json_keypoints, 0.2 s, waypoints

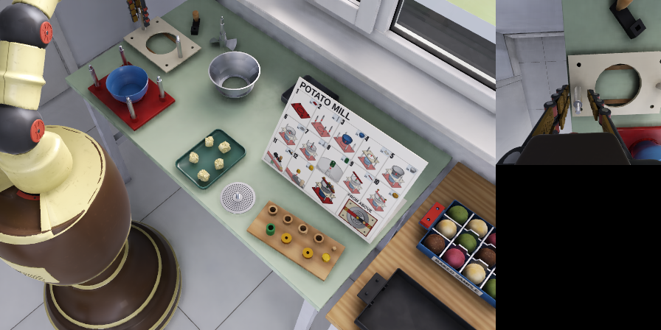R 778 102 72, -1 0 -100, -42 -91 0, 40. Base. Camera -400 -725 1254, 50 17 -85, 33 -94 0
{"arm": {"points": [779.1, 101.2, 192.4, 790.5, 128.8, 72.3, 765.2, 74.2, 72.4]}, "base": [0.0, 0.0, 0.000]}

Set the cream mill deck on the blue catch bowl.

{"arm": {"points": [778.9, 101.6, 172.4, 791.0, 129.2, 52.4, 765.4, 74.8, 52.3]}, "base": [0.2, 0.2, 0.000]}
